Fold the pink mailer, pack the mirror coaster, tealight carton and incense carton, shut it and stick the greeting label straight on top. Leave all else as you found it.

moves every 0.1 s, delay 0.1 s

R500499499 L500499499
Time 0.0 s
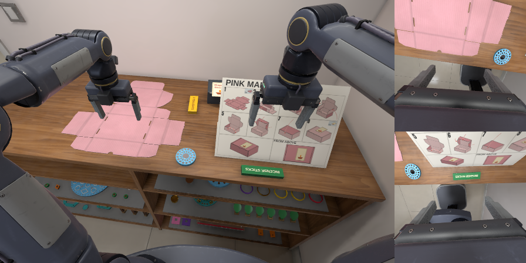C548 R552590338500600500600500493110e580536265 L440609364500600500600500493110e429540287

B500502500
B500507499
B499515499
B499523498
B499530498
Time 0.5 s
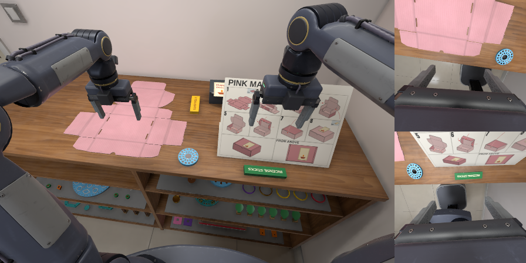C548 R552590338500600500600500493110e580536265 L439608364500600500600500493110e430540287

B498536497
B498542497
B498548497
B498553496
R499500499 B497558495
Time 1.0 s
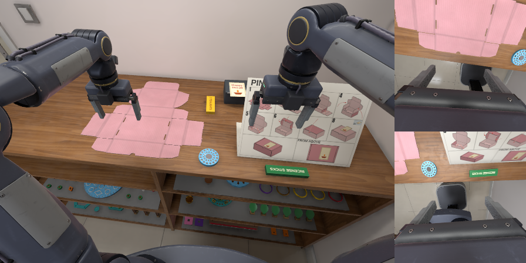C548 R552590338500600500600500493110e582536265 L439608364500600500600500493110e432540287

B497561495
B497566495
B497567495
L499500499 B497568495
B497571495
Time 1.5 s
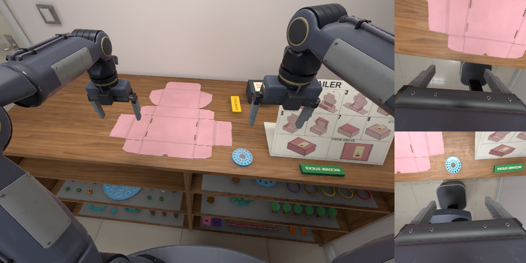C548 R552590338500600500600500493110e584536265 L440609365500600500600500493110e433540287

B497572495
B497569495
B497568494
B498565495
B498562495
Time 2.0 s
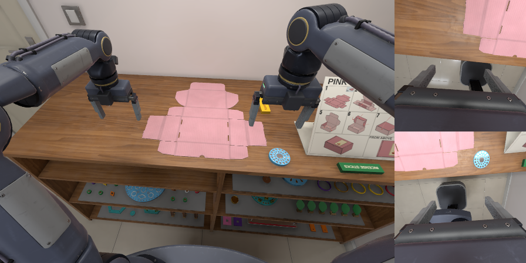C548 R552590338500600500600500493110e584536265 L440609364500600500600500493110e433540287

B497560495
B497555496
B498550497
B498545497
B498538497
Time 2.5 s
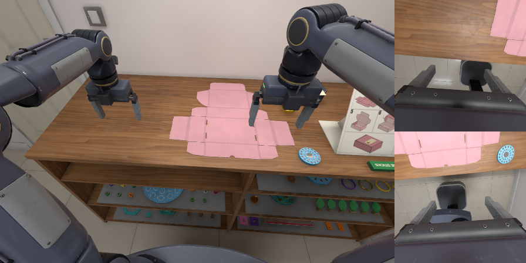C548 R552590338500600500600500493110e583536265 L440609364500600500600500493110e432540287

B499532497
B499525498
B499517499
B499510499
hold
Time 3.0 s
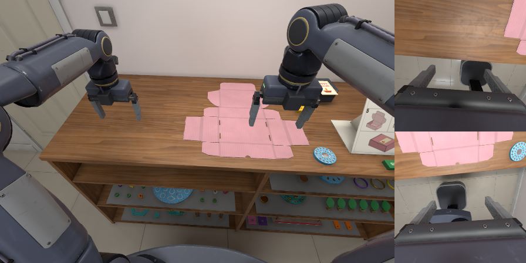C548 R552590338500600500600500493110e581536265 L440609364500600500600500493110e430540287

hold
hold
hold
hold
R500502499 L500502499
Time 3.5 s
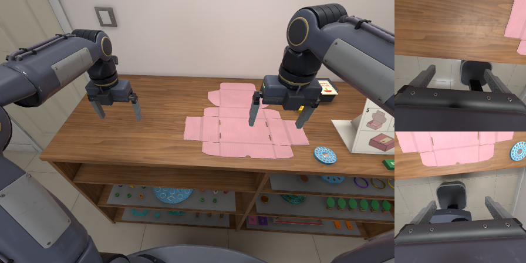C548 R552590338500600500600500493110e580536265 L440609364500600500600500493110e429540287

R501509499e500509501 L501509499e500509501
R501517499e500518501 L500517499e500518501
R500523499e500522500 L500522499e500522501
R500525499e500521500 L500524499e500521501
R500522498e500520500 L500522499e500521501
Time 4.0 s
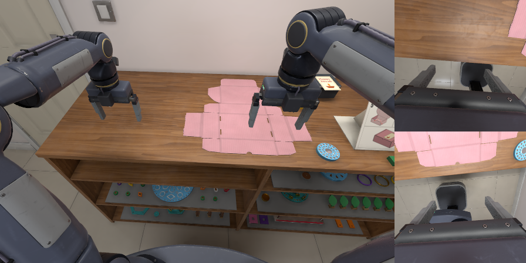C548 R552591338500600500600500493110e580535265 L440610364500600500600500493110e429539288

R500518498e500520500 L500518499e500520500
R500518499e500520501 L500518499e500520500
R500519499e500520501 L500519499e500520501
R500516499e500520501 L500516499e500520500
R500508499e499516501 L500509499e501516500
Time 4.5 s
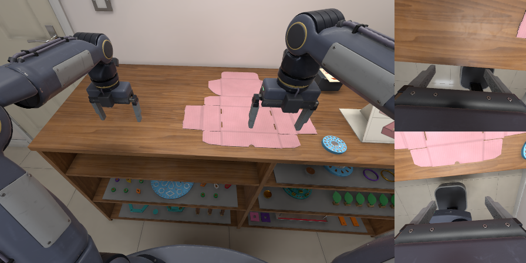C548 R552591338500600500600500493110e580535265 L440610364500600500600500493110e429539288

hold
hold
hold
hold
R503502503501500500460 L504500502501500500460
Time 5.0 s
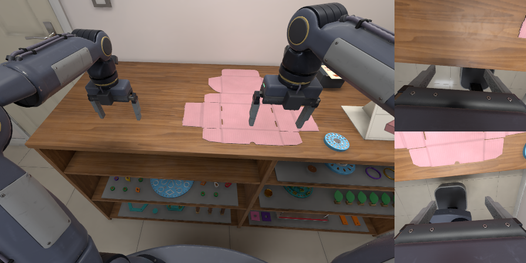C548 R552590338500600500600500493110e580536265 L440609365500600500600500493110e429540287

R514510520505500500460 L521504517506500500460
R527518539510500499460 L540509533512500499460
R534522549512500499500 L550511542514500499500
R534521550513500499460 L551510543515500499500
R534521550514500499460 L551510542516500499500
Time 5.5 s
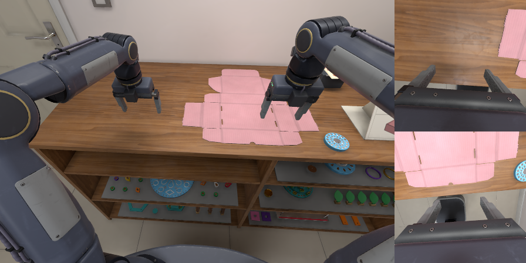C548 R564598355501599513600500493082e580538270 L457613379501599516600500493107e434542294

R534521550514499499460 L550510542516500499460
R533520549513499499460 L548509541515499499460
R533520550514500499460 L549510542515499499460
R533519549514500499460 L549509542515500499460
R533519548513500499500 L548508541515500498460
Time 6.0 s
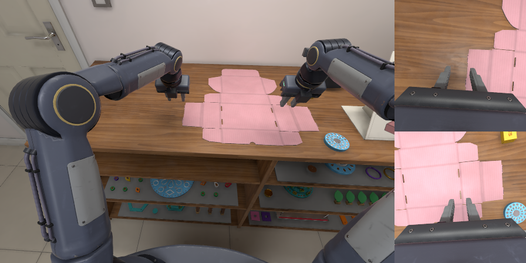C548 R582610383502593537600500494019e583543282 L484619403502591542600501494035e448548307

R534520550513500499500 L549509542516500498472
R532519549514500499500 L545508538515500499500
R533519550514500499500 L529504523510500500500
R531517546513500499500 L509500508
R519510528509500499500
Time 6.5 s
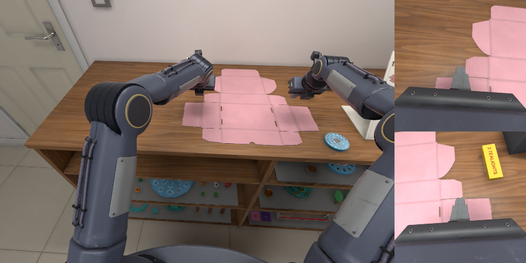C548 R600621410503582557600500494000e589556298 L505623420503579561600501495000e466558317

R505502509
hold
hold
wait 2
R498498499
L498499499
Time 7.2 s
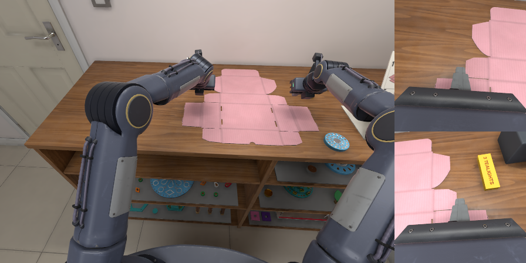C548 R604623415504579562600500494000e591561302 L505623420503579561600500495000e467558317

hold
R499498499
L499499498
hold
R500508498 L501507499
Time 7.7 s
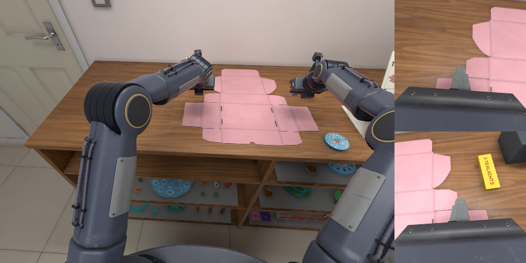C548 R603623415504579562600500494000e591561302 L505622420503579561600500495000e466558317

R503523498 L503523500
R504529499 L503530500
R502522500 L501522500
R499513499 L500513499
R499508498 L499508499
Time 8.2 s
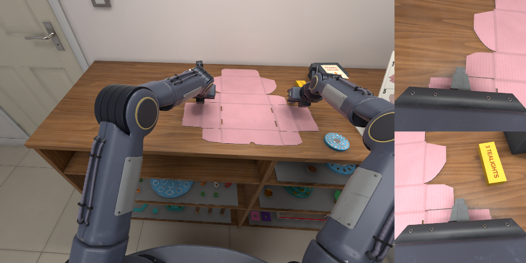C548 R605634415504579562600500494000e593564304 L506634421503579561600501495000e469561319

R496504491499500500500 L496505491498500500500
R491501476496500500500 L491502476496500500500
R484501463492500501500e498482483 L485501463493500500500
R480502457489500501500e496481482 L480502457490501501500
R478502456489500501500 L479502456488501501500
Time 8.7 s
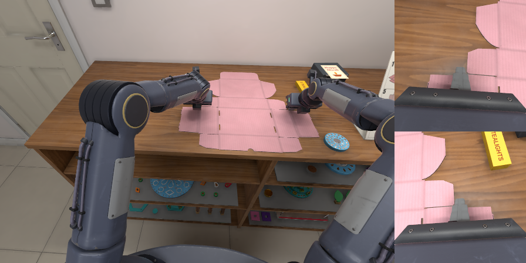C548 R600636404503583556600500494000e592559299 L502635410503583556600500494000e466556315

R477502454488500501500 L477502454488500501500
R478502455489500500500 L478502455488500500500
R479502457489500501500 L480502458489500500500
R483502466490500501500 L483501466492500501500
R488501477492500501500 L488501476494500501500
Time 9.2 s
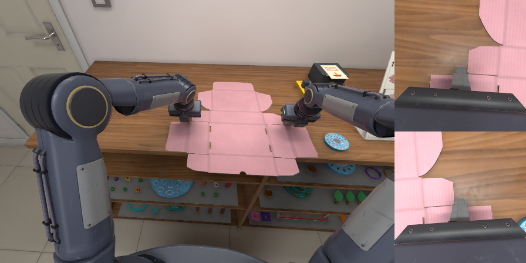C548 R590636382503592540600500493000e588549288 L491636388503592539600499494000e454547306

R493501486 L493501487
R496501494 L497501494498500500500
hold
hold
hold
R500497501 L501497501
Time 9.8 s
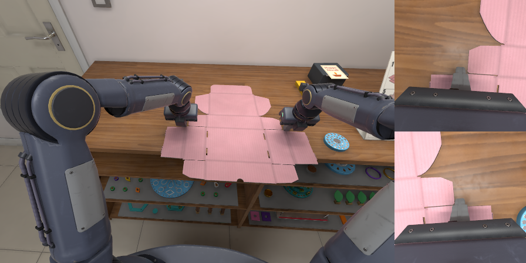C548 R587636377503594535600500493000e587547286 L489636383503594535600500493000e451545303

R502492503499499500500 L502492503499499501500
R502482505498499500500 L503482504498499500500
R497476502497501500540 L501475503496499499500
R478481493498505500540 L499481503491493494500
R459491482500508500540 L499490502486486489500
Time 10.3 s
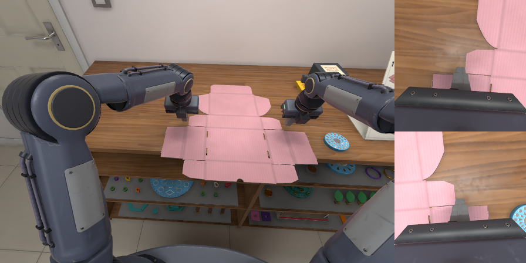C548 R586629378503595531600500492000e586547286 L490628384503596529600498496000e451545303

R451498478502509499540 L499496501484484488500
R449499477502510499540 L499495500484483487500
R449498477502510500540 L499495501484482487500
R449498476502511500540 L500494501484482487500
R449499476501511500540 L500494501484483486500
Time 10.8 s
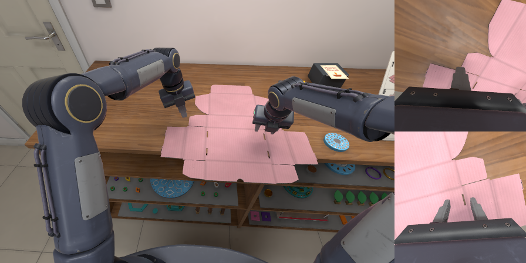C548 R560628366509594533597499475052e577540279 L490626386521598503593479532000e448551312

R449498476501510500540 L500494502484483486500
R449499476501510500536 L500494502484483487500
R452502478501510500500 L501494502484483487500
R458513480501509500500e479502511 L501493502484483487500
R469523485501506500500 L501492503484483487500
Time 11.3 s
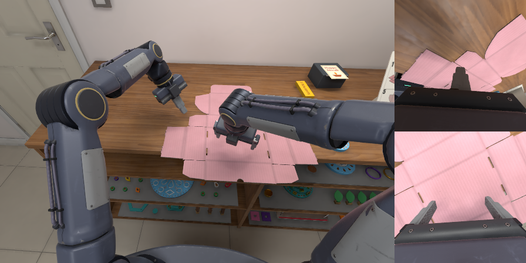C548 R532628354517593533590500456110e566537279 L490622387547587485569474567000e444559320

R484520492501503500500 L502492503484483487500
R495512496 L501492503484483487500
R500507498 L501492503484483487500
R501506499 L501492504484483487500
R501506499503500500500 L500492505484483487500
